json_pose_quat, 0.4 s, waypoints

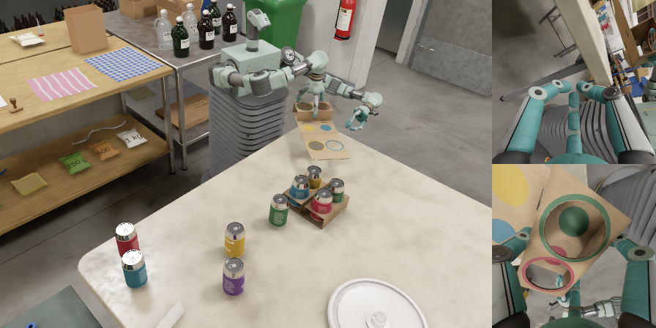R 463 37 1046, 1 0 -100, -87 50 0, 107, tips 0 -71 146, 48 30 147, -48 31 147. L 521 299 880, 18 -95 -27, 5 -27 96, 9, tips 0 13 147, 11 -6 146, -11 -6 146. Base. Camera 1589 -1230 2012, -61 48 -63, 59 81 5
{"right": {"position": [0.463, 0.037, 1.046], "rotation": [0.003, -0.502, 0.865, -0.001], "gripper": 0.107, "thumb": [0.000, -0.071, 0.146], "index": [0.048, 0.030, 0.147], "middle": [-0.048, 0.031, 0.147]}, "left": {"position": [0.521, 0.299, 0.880], "rotation": [0.600, 0.795, 0.074, 0.054], "gripper": 0.009, "thumb": [0.000, 0.013, 0.147], "index": [0.011, -0.006, 0.146], "middle": [-0.011, -0.006, 0.146]}, "base": [0.000, 0.000, 0.000]}

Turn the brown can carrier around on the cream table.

{"right": {"position": [0.474, -0.016, 1.047], "rotation": [-0.002, -0.754, 0.656, 0.001], "gripper": 0.092, "thumb": [0.001, -0.053, 0.148], "index": [0.040, 0.013, 0.146], "middle": [-0.045, 0.019, 0.147]}, "left": {"rotation": [0.600, 0.795, 0.075, 0.054], "gripper": 0.010, "index": [0.012, -0.006, 0.146], "middle": [-0.011, -0.007, 0.147]}}
